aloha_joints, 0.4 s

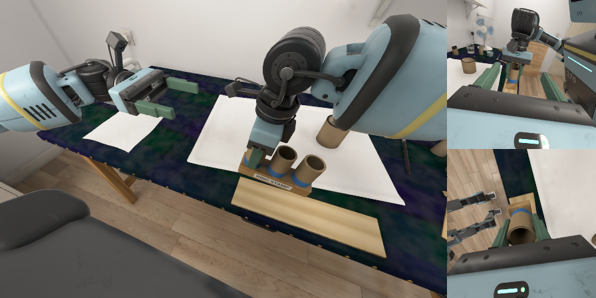R joints 132 9 -89 92 -78 86 -7, 464 51 951, 0 11 -99, 100 2 0, 42. L joints 104 77 -72 111 -5 56 -87, 450 215 1068, 1 -100 0, -100 -1 -1, 85. Torso joints 344. Base. Head 22 48. Camera 208 29 1243, 62 25 -74, 37 -93 0
[1.821, 1.339, -1.252, 1.945, -0.092, 0.971, -1.517, 0.77, 2.309, 0.157, -1.552, 1.612, -1.364, 1.498, -0.125, 0.39, 0.344, 0.000, 0.000, 0.000, 0.377, 0.834]

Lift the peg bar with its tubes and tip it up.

[1.826, 1.340, -1.250, 1.947, -0.092, 0.970, -1.512, 0.77, 2.270, 0.349, -1.438, 1.767, -1.335, 1.323, -0.148, 0.30, 0.343, 0.000, 0.000, 0.000, 0.377, 0.834]
